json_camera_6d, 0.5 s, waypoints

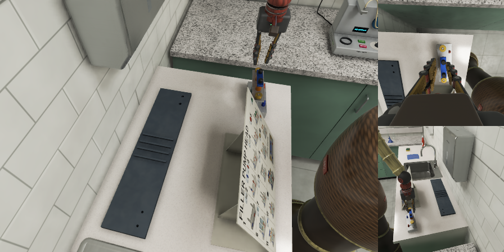R 263 -247 887, 2 55 83, 99 12 -10, 27. Base. Camera 779, -1 -59 -81
{"arm": {"position": [0.263, -0.247, 0.887], "rotation": [0.158, -0.825, 0.542, 0.987, 0.122, -0.103], "gripper": 0.027}, "base": [0.000, 0.000, 0.000]}

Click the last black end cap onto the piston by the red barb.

{"arm": {"position": [0.230, -0.291, 0.866], "rotation": [0.159, -0.796, 0.585, 0.987, 0.121, -0.103], "gripper": 0.060}, "base": [0.000, 0.000, 0.000]}
